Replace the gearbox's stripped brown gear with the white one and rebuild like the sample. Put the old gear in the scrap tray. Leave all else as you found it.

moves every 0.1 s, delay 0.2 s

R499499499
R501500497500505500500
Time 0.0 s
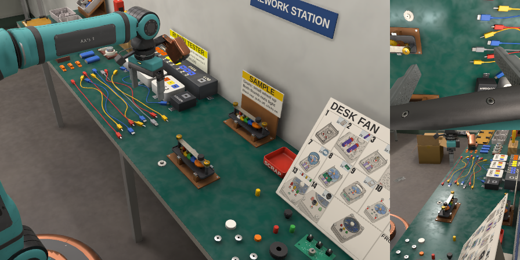C537 R460663517500600500423500564110

R504501493500512500500
R506501489500518500500
R507501486500522500500
R508501485500523500500
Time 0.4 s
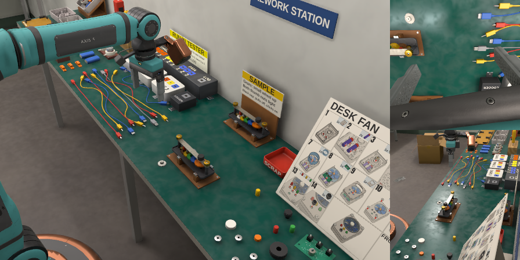C537 R461663515500600500430500572110

R508502485500524500500
R508502486500524500500
R508502486500524500500
R508502486500524499500
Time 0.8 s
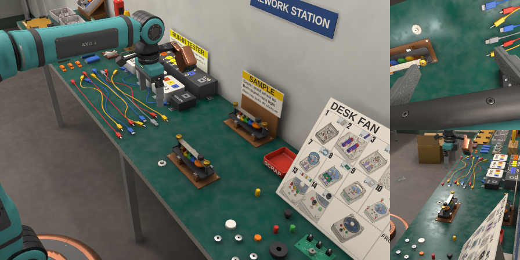C537 R464664510500600500452500588110

R508502485500524499500
R508502486499525500500
R508501485499525500500
R508502486500525500500
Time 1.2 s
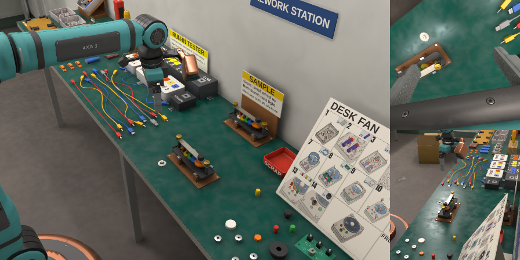C537 R467665506500600500479500598110

R507502486500525500500
R507502486500525500500
R508501486500525500500
R508501486500525499500
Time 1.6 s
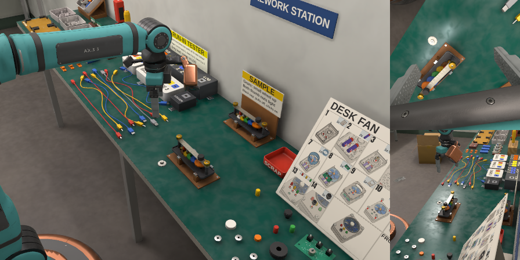C537 R470666501500600500509500600110

R508501485500525499500
R508502485499524500500
R508502486499524500500
R508502486499524500500
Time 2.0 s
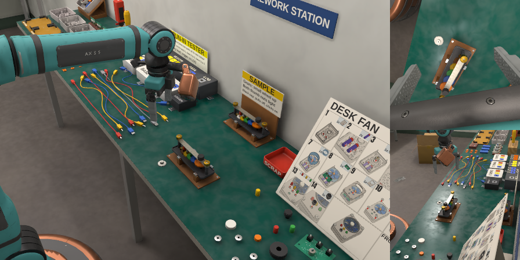C537 R473667497500600501537499593110

R508502486500524500500
R507501486500524500500
R507501487500524500500
R505501490500523500500
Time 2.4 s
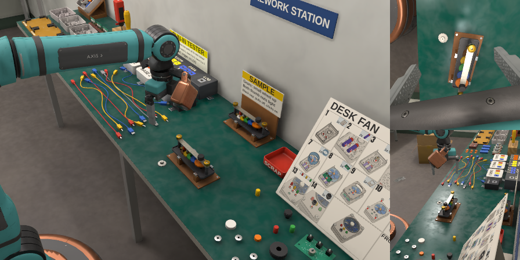C537 R476668492500600500561500579110

R503501493500523500500
R502500496500518500500
hold
hold
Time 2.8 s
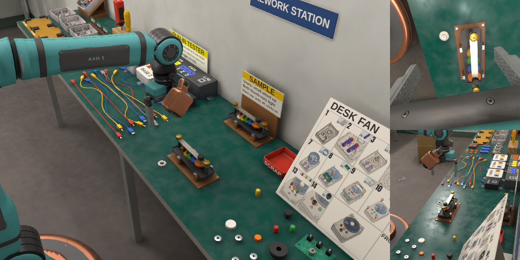C537 R478669490500600500580500560110

R499499499
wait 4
R498498499
hold
hold
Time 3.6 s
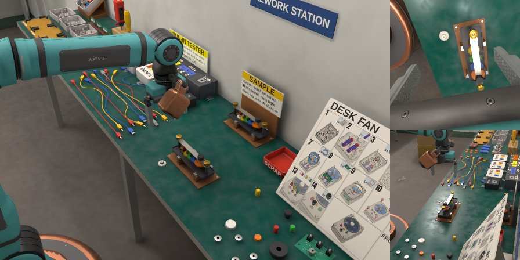C537 R478669489500600500582500558110

hold
R500499499500500500460
R506502495500500500460
R514506489500500500460
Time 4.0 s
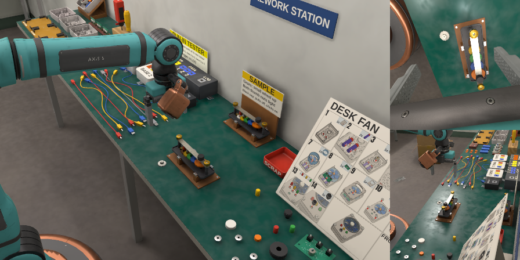C537 R478668489500600500582500558106

R526513480500500500460
R535520473500500500467
R543525468
R545528466
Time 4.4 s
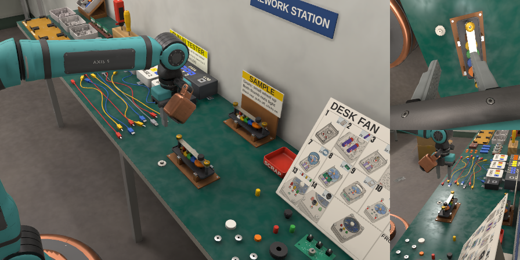C537 R485672484499600500582500558033

R541528469
R534527474
R523522482
R514516489
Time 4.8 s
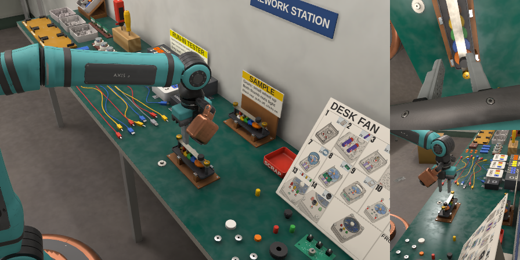C537 R499682474499600501582500557033

R506510494
R502506497
hold
hold
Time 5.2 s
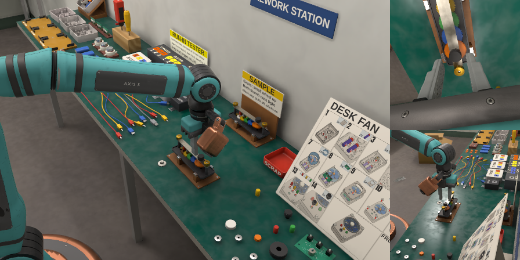C537 R503687471499600500582500557033

hold
hold
R499505501
R499512501
R499515501
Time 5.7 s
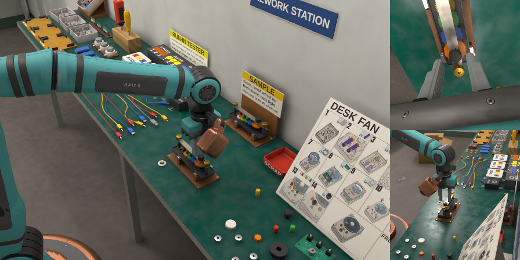C537 R503688471500600500582500557033

R499513500
R498508500
R498505500
hold
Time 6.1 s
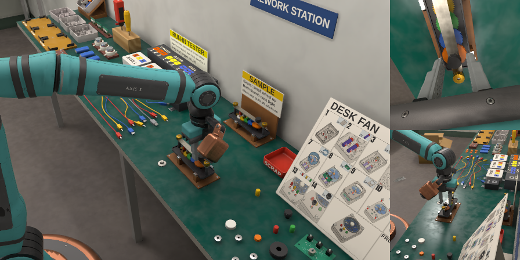C537 R503692471500600500582500557033

hold
hold
R499499500500500499467
hold
hold
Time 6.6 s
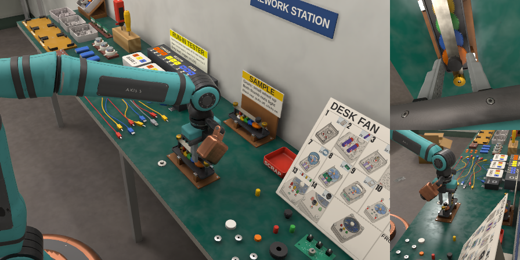C537 R503693471500600500582500557033

hold
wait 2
R499495499500505500500
R499491499500510500500
R499488500500516500500
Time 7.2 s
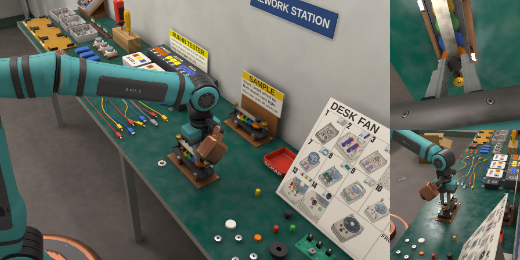C537 R503693471500600500582500557019

R499486500500519500500
R499487500500519500500
R499492500500516500500
R499496500500510500500
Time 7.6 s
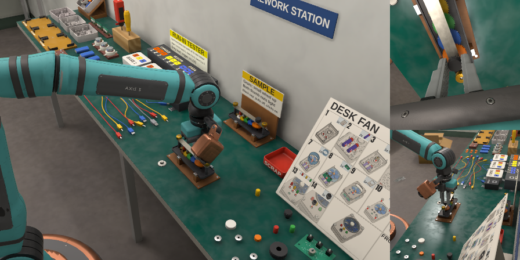C537 R503690471500600500591500542019

R499497500500505500500
hold
hold
hold
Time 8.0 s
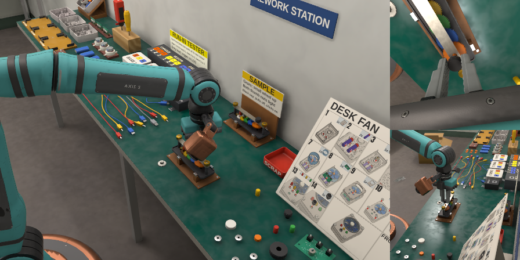C537 R503689471500600500595500531019

R498493499
R500488498500501500500
R505486490500504500500
R511490481500508500500
R519502468500513500500
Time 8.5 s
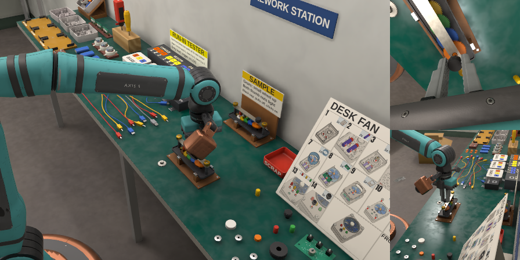C537 R503687471500600500595500530019

R524515461500518500500
R524533461499522500500
R519547468499523500500
R512551478499522499500
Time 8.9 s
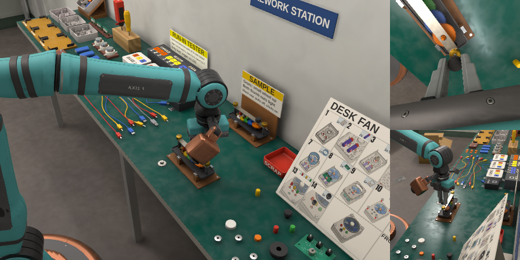C537 R510688461500600501599500515019

R506549488500520499500
R502536494500516499500
R500525498500511500500
R499514499
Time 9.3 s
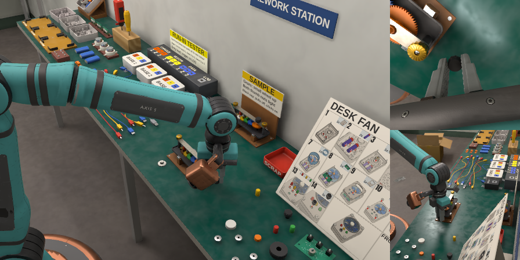C537 R515705454500600500599500490019

R499508500
hold
R499500500500500500514
hold
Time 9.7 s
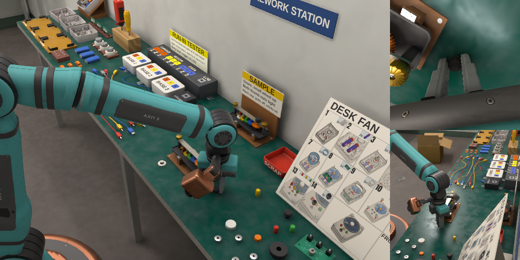C537 R515711453500600500598500483019

hold
hold
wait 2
R499489500
R499478500500500499493
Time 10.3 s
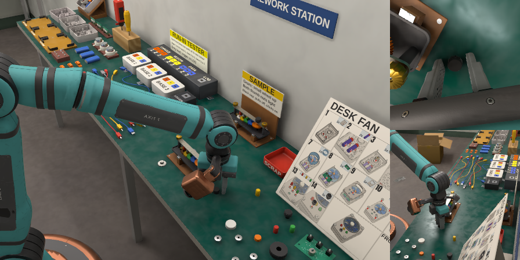C537 R515711453500600500598500483033

R498461501500503499500
R497449502500506500500
R493441509500513500500
R488440517500518500500
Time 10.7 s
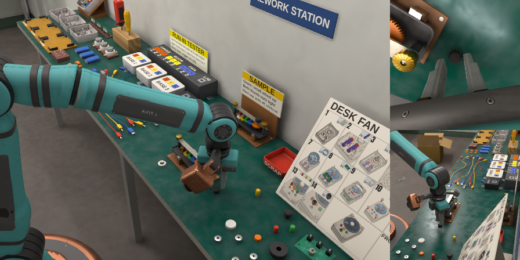C537 R515701454500600500598500480026

R483448525500523500500
R481461528500524500500
R484481524500522500500
R489499516500519500500
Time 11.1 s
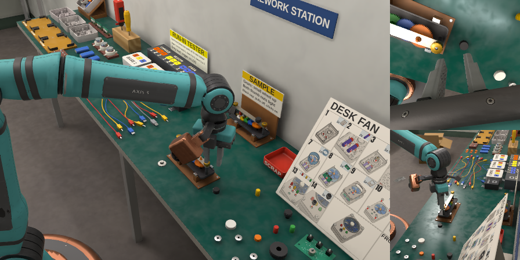C537 R510684460500600500591500458026

R494518508501512500500
R497529503
R498529501
R498523500
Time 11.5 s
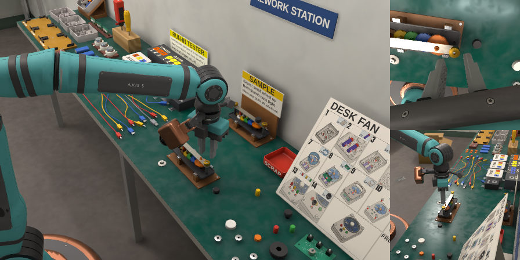C537 R508687464500600500582500443026

R498514500500500500500
R499507500500502500500
R499502500500514500500
R499500500500526500500
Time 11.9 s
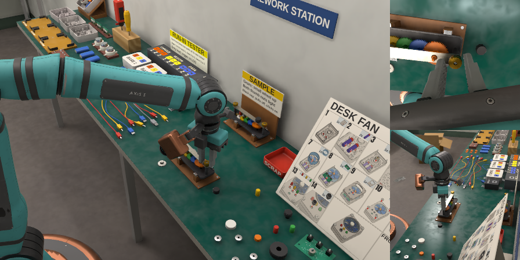C537 R508693465500600500582500442026

R499499500500536500500
R499499500500538500500
R499499500500528500500
hold
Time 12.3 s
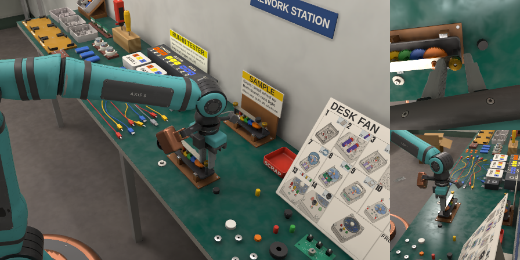C537 R508694465500600500557500418026

R498498500500505500500
hold
hold
hold
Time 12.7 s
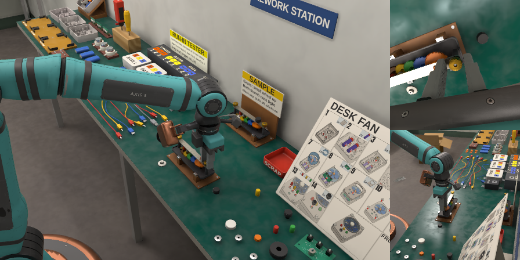C537 R508694465500600500546500411026

R499499499
R499499499500500500473
hold
R499499500
hold
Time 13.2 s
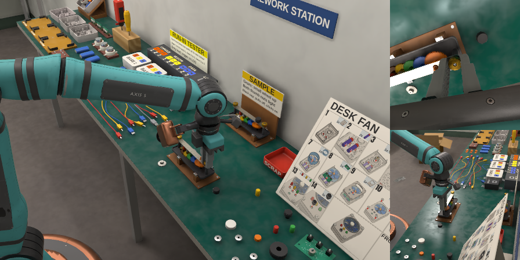C537 R508694464500600500546500411017

R499499500500496500500
R499499500500477500500
R499499500500454500500
R499499500500437500500
R499499500500430500500
R499499500500428500500
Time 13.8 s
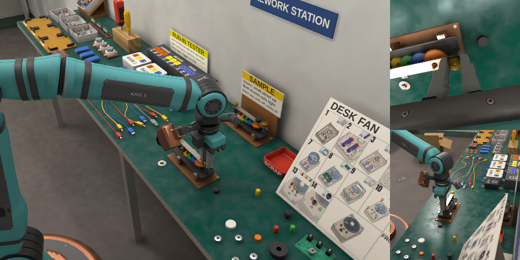C537 R508694464500600500571500429017

R499499500500428500500
R499499500500428500500
R499499500500428500500
R499499500500428500500
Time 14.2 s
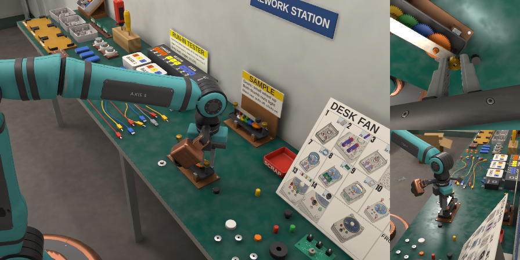C537 R508694464500600500600500504017

R499499500500428500500
R499499500500428500500
R499499500500428500500
R499499500500428500500
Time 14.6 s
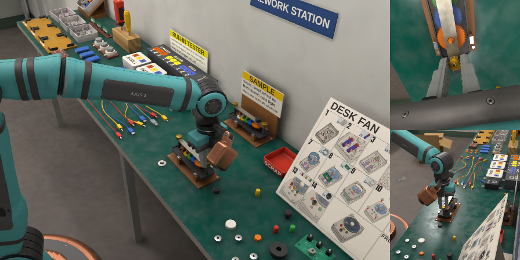C537 R508694464500600500564500577017

R499499500501428500500
R499499500501427500500
R499499500501427500500
R499499500501428500500
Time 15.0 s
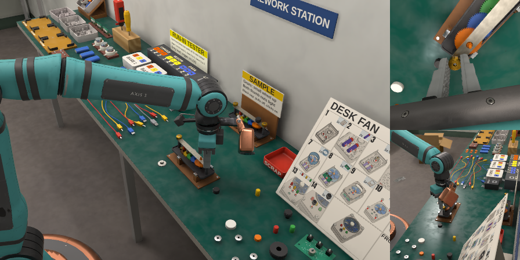C537 R508694464500600500486500599017

R499499500501428500500
R499499500501428500500
R499499500501428500500
R499499500501428500500
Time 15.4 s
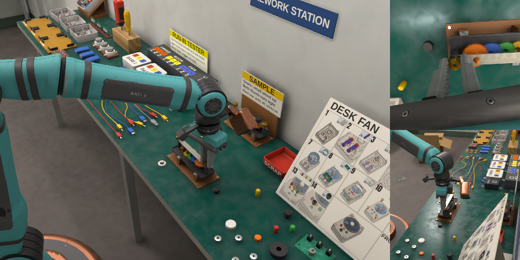C537 R508694464500600499417500555017

R499499500500428500500
R499499500500428500500
R499499500500428500500
R499499500500428500500
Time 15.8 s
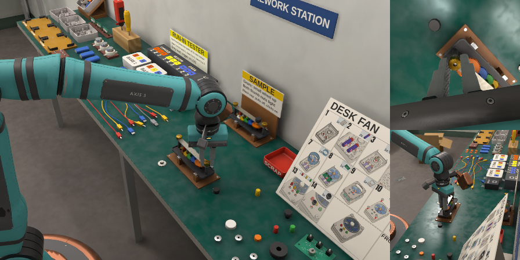C537 R508694464500600500403500475017

R499499500500428500500
R499499500500428500500
R499499500500432500500
R499499500500451500500
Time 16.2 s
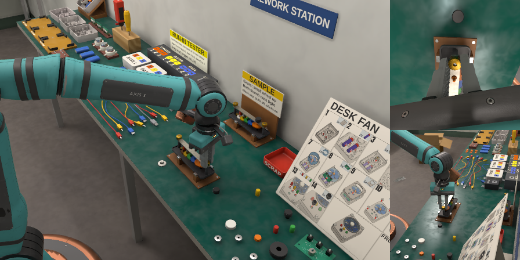C537 R508694464500600500454500411017

hold
R499499500500491500500
hold
hold
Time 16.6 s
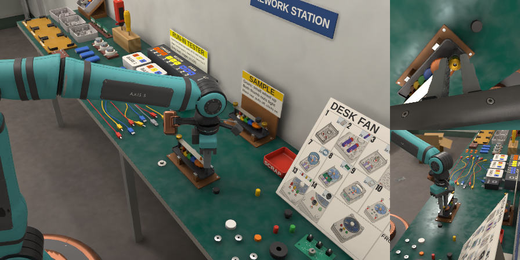C537 R508694464500600500505500400017

hold
R499499500500500500510
hold
hold
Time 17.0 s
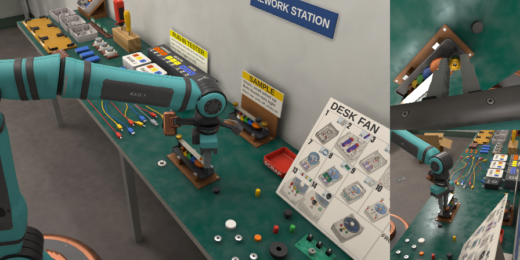C537 R508694464500600500506500400027

hold
R499498500500513500500
R499499500500535500500
R499499500500555500500
R498499500500567500500
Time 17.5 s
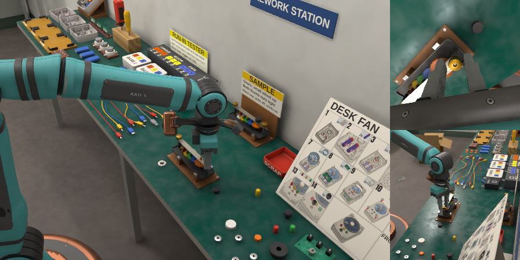C537 R508694465500600500499500400027

R498498500500571500500
R498498500500572500500
R499498500500572500500
R499499500500572500500
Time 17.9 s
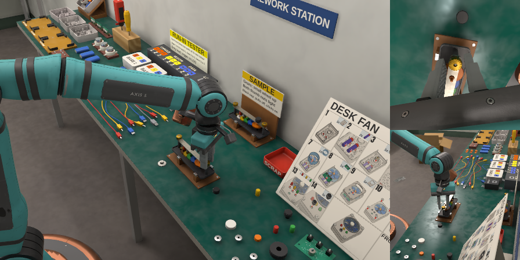C537 R508694465500600500431500428027

R499499499500572499500
R499499499500572499500
R499498500500572499500
R499498500500572500500
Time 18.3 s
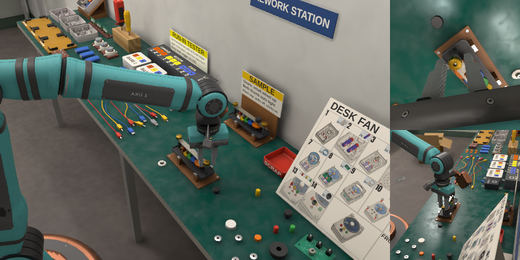C537 R508694464500600500400500503027

R499498500500572500500
R499499500500572500500
R498499500499572499500
R498499500499573500500
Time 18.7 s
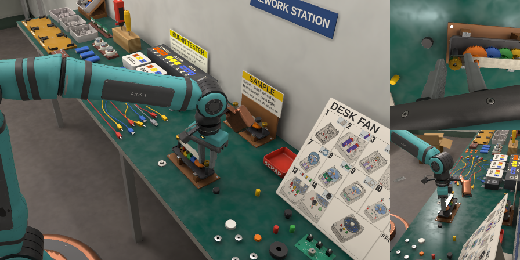C537 R508694464499600500435499576027

R498498500499572500500
R499498500500572500500
R499499500500572500500
R499499500500572500500
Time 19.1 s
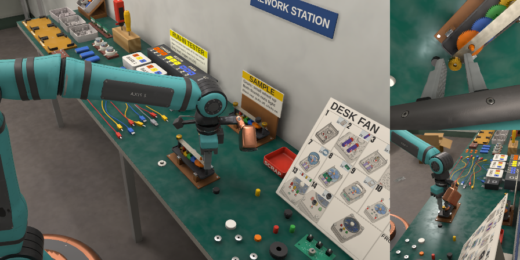C537 R508694464500600500513500599027

R499499500499572500500
R499498500499572500500
R499498500499572500500
R499499500500572500500
